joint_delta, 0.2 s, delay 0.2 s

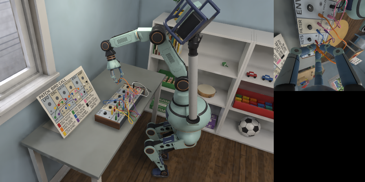R joints 2 17 87 19 87 -148, 416 62 938, -36 33 -87, -67 55 49, 12, tips 0 -19 148, 11 3 147, -11 2 146. Torso joints 122. Base. Camera 186 1343 1787, 6 -81 -58, -99 -12 7

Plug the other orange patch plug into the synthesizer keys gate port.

R460589527546529426488t500502500i483496492m517496491 B500500500
